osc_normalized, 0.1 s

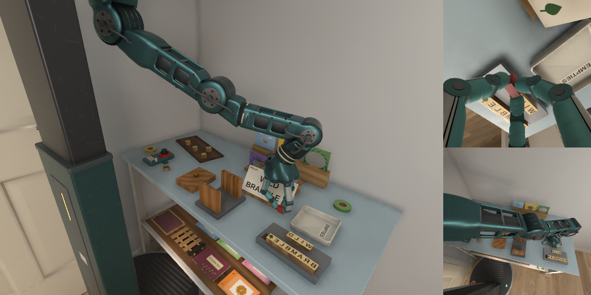R 234 -491 86, 2 -15 -99, 28 -95 15, 14, tips 0 -19 152, 5 3 151, -18 10 152. Camera -330 -689 538, 72 55 -42, 62 -79 2

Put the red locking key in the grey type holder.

[-0.049, -0.003, -0.001, 0.013, 0.037, 0.270, 1.00, 0.000, 0.000, 0.000, 0.000, 0.000, 0.000, 0.000, 0.000, 0.000]
